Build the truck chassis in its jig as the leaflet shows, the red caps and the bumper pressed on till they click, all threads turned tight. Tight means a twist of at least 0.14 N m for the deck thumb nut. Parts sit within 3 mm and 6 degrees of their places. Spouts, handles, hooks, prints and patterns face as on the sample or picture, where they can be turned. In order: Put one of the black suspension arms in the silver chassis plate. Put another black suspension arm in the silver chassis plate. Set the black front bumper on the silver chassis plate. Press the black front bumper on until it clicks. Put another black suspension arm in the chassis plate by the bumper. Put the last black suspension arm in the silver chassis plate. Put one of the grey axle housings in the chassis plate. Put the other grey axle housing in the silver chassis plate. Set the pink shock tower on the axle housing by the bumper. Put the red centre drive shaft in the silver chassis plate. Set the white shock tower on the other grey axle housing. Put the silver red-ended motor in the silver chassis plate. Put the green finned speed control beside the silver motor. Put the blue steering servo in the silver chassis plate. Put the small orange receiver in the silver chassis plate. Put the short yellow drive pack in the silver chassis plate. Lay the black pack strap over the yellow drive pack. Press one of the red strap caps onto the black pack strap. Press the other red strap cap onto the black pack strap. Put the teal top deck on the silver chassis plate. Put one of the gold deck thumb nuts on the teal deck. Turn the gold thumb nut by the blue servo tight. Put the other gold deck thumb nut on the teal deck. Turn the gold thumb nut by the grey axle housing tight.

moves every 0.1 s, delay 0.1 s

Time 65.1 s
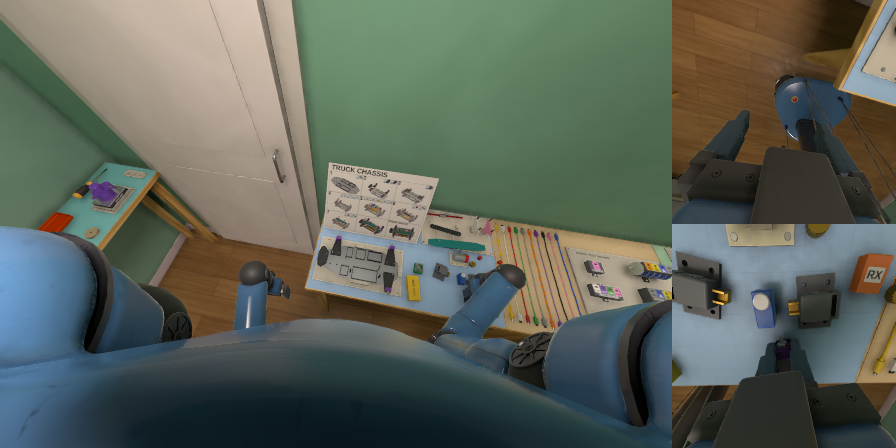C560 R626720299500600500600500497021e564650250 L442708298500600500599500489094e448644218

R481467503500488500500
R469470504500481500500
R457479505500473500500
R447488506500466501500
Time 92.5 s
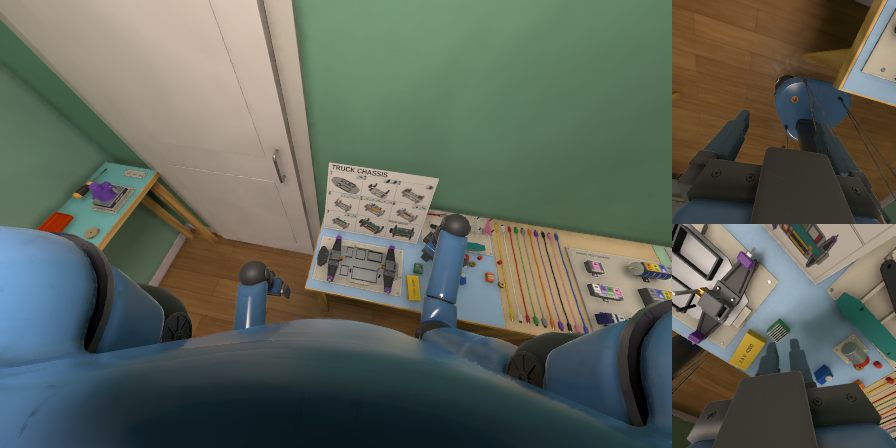C560 R588700331499600500579501561019e559650257 L442708298500600500599500489094e449644218

R563500510500536499500
R562500509500536499500
R561500510500535499500
R559500510500534499500
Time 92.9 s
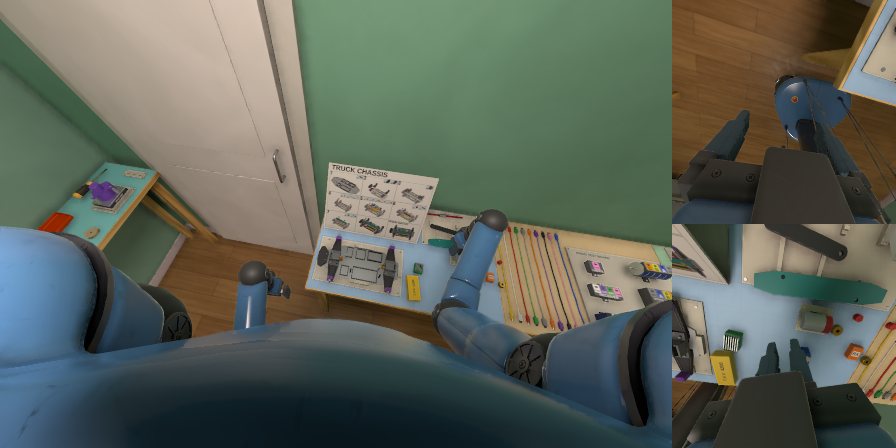C560 R616700335499600500600501510019e571645268 L442708298500600500599500489094e449644218

R552499508500530500500
R542499506500524500500
R528500504500517499500
R517500503500510499500
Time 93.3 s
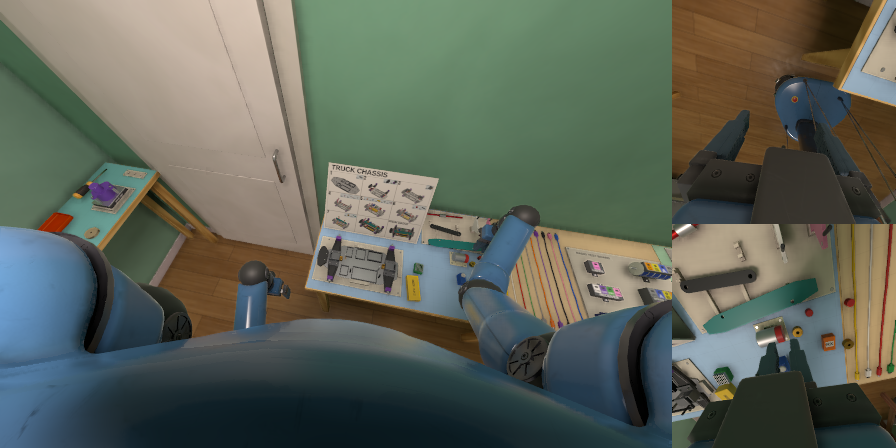C560 R638700338499600500594501465019e586636278 L442708298500600500599500489094e448644218

R507499501500504499500
hold
R499500500500500500500
hold
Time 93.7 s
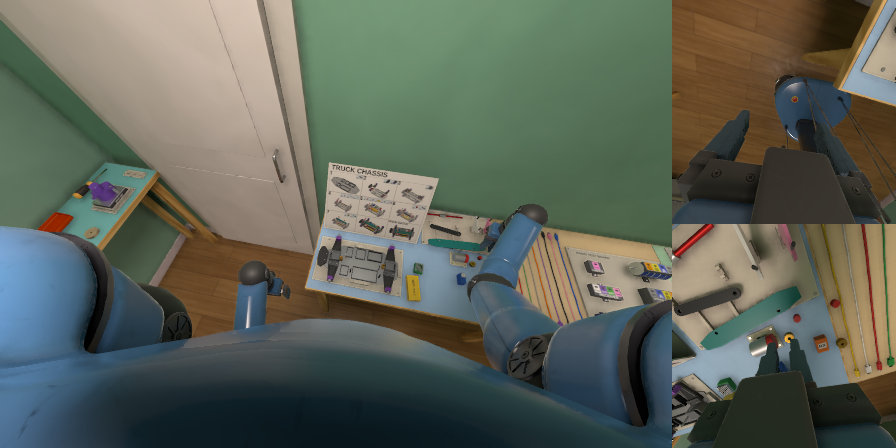C560 R643700339500600500590500456019e589634280 L442708298500600500599500489094e449644218

hold
hold
B500495503
B499487509
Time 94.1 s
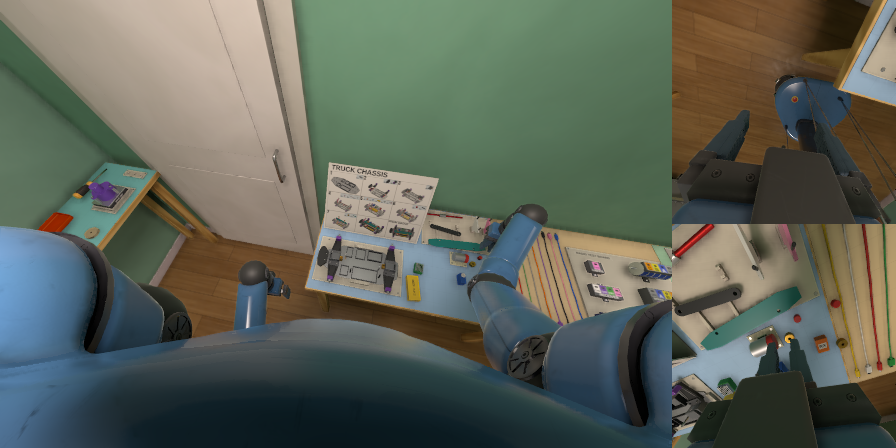C560 R643700339500600500590500456019e589634280 L442708298500600500599500489094e448644218

B498478515
B498470520
B498463524
B498457528
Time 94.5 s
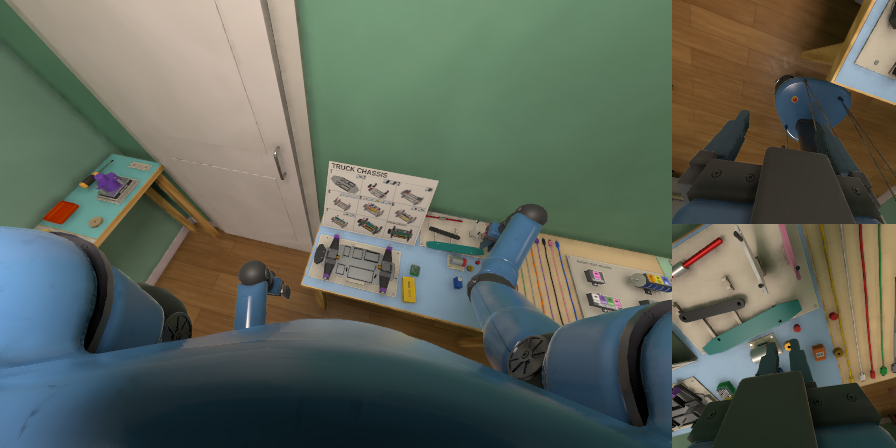C560 R644700339500600500590500456019e589634280 L443708298500600500599500489094e448644219

B497454530
B497453531
B498453532
B498455531
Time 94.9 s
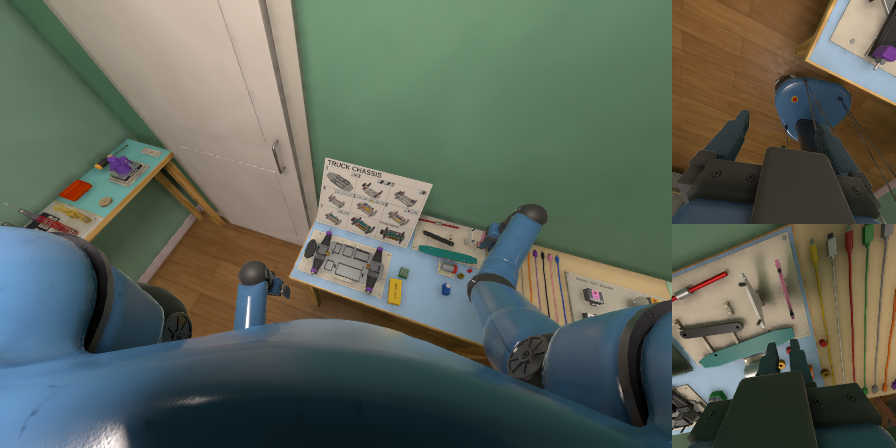C560 R643700339500600500590500456019e587634280 L442708298500600500599500489094e446644219

B498458528
B498463525
B498469521
B498476516
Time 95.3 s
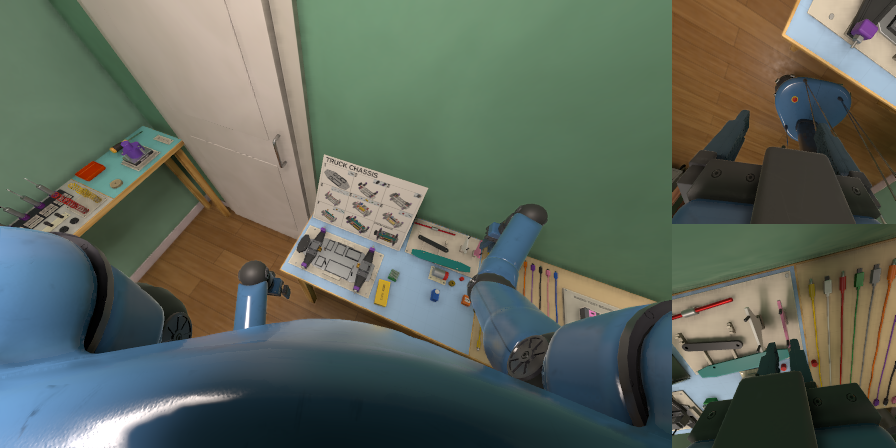C560 R643701339500600500590500456019e587634280 L441708298500600500599500489094e446644219

B499485510
hold
hold
hold
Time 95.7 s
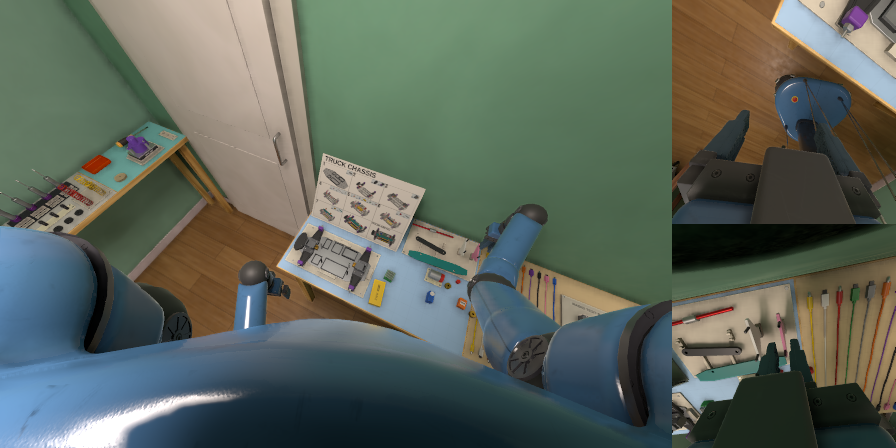C560 R643701339499600500590501456019e588634281 L441708298500600500599500489094e447644218

hold
hold
hold
hold
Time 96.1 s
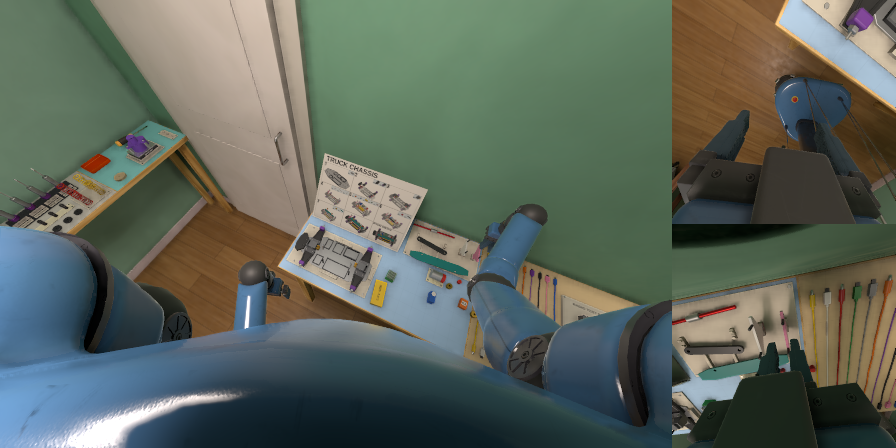C560 R643700339500600500590500456019e590634280 L442708298500600500599500489094e449644218

hold
hold
hold
hold
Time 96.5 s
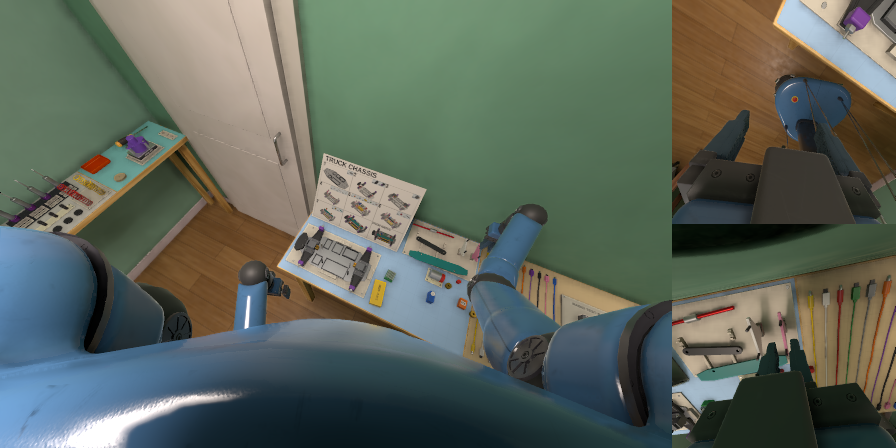C560 R643700339500600500590500456019e589634280 L442708298500600500599500489094e448644218

hold
hold
hold
hold
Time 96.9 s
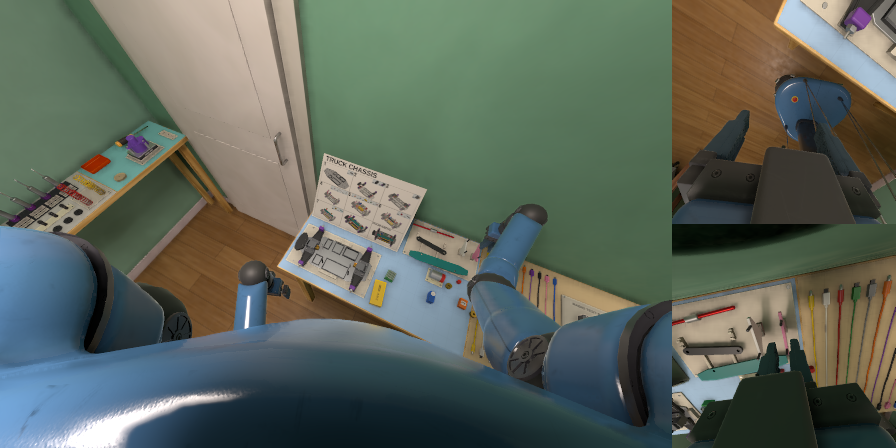C560 R643700339500600500590500456019e589634281 L442708298500600500599500489094e448644218

R500502499
R500506499
R500511499500501500500
R500515500
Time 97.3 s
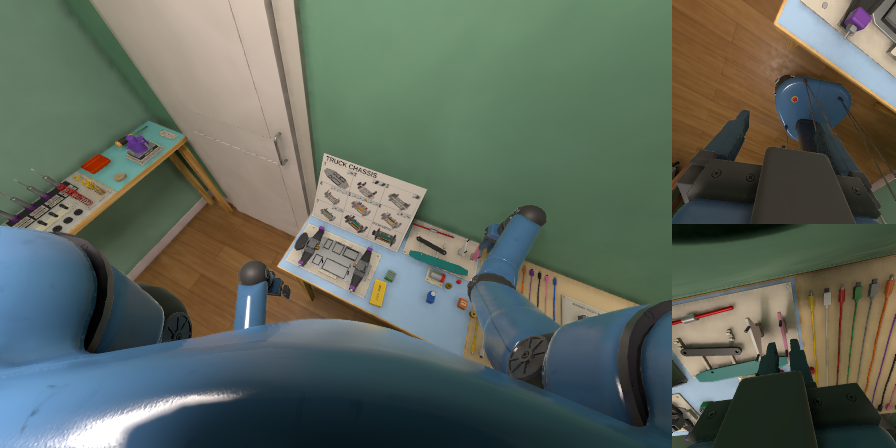C560 R643702339500600500590500456019e590634281 L442708298500600500599500489094e449644218

R500519500
R500520500
R500518500
R500516500
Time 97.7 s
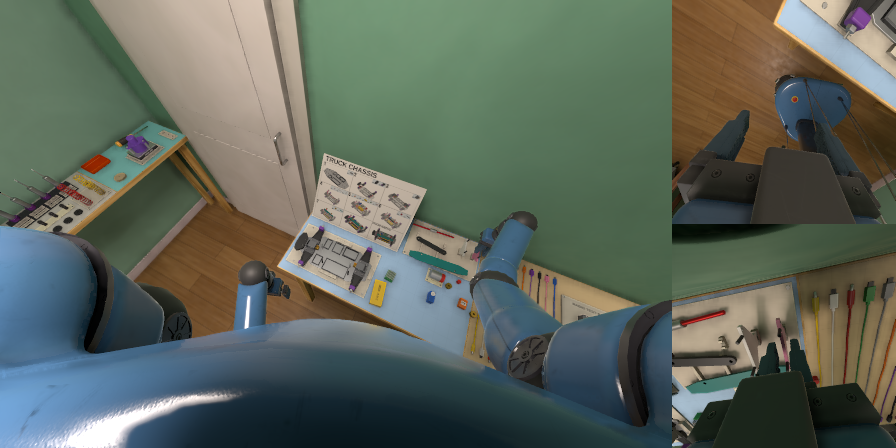C560 R643711339499600500590500456019e590633282 L442708298500600500599500489094e448644218

R500512500
R500507500
R500503500
hold
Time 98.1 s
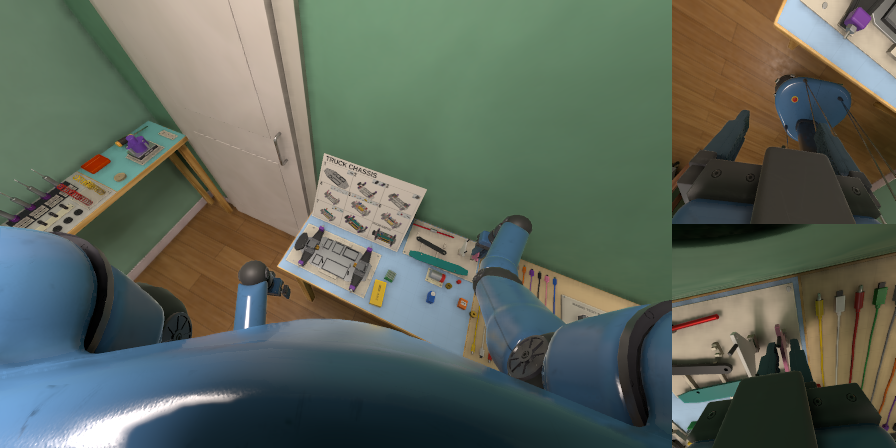C560 R643716339500600500590500456019e592631283 L442708298500600500599500489094e449644218

hold
R500499500500500500481
hold
hold
hold
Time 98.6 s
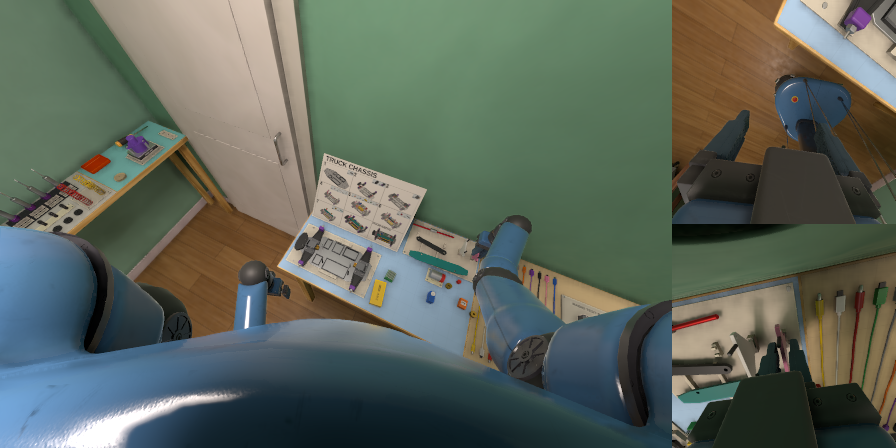C560 R643716339500600500590500456010e592631283 L442708298500600500599500489094e449644218

hold
hold
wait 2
R500495500
R500488500
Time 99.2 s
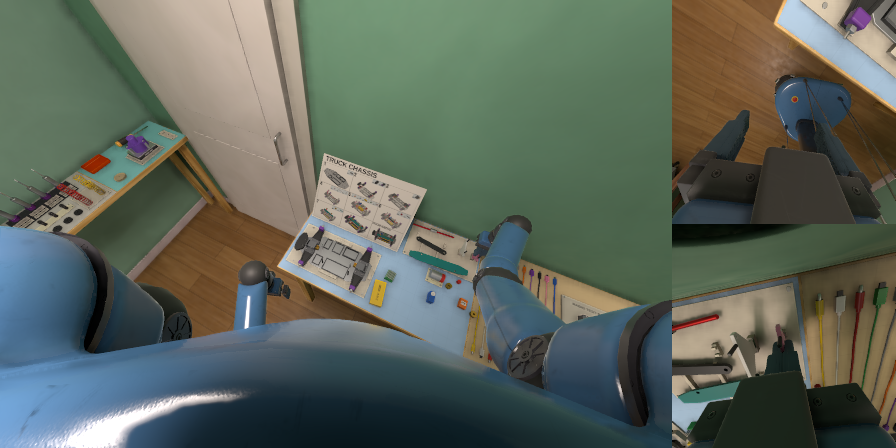C560 R643715339500600500590500456004e592631283 L442708298500600500599500489094e449644218

R498477499
R494468500
R484462501
R473459502
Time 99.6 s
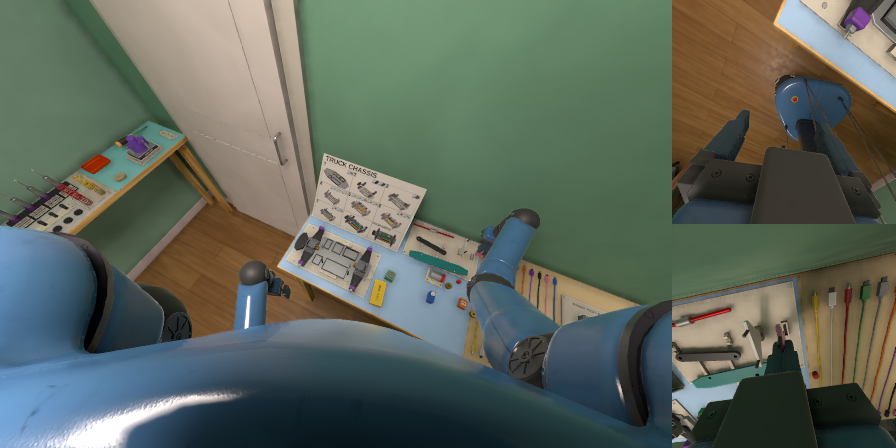C560 R641704339500600500590500455004e589634280 L442708298500600500599500489094e448644218

R460464503
R449472504
R442483504
R439492504
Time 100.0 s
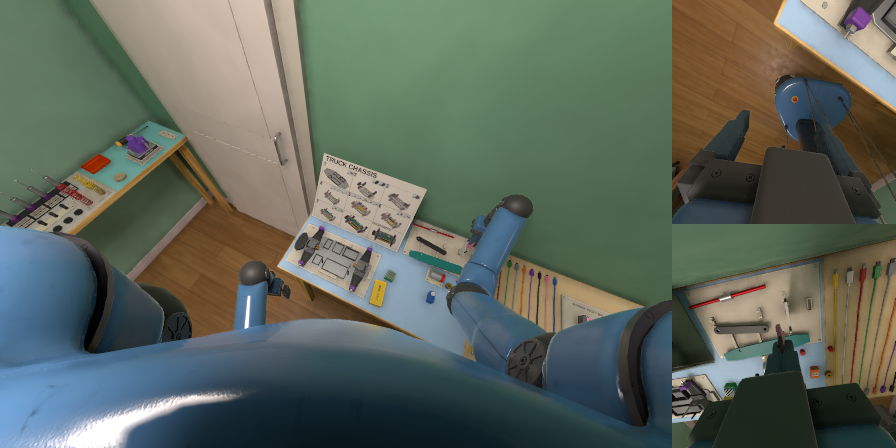C560 R623689340500600500590500455004e578640276 L442708298500600500599500489094e449644218

R438498504
R437500505
R438501505
R438501505
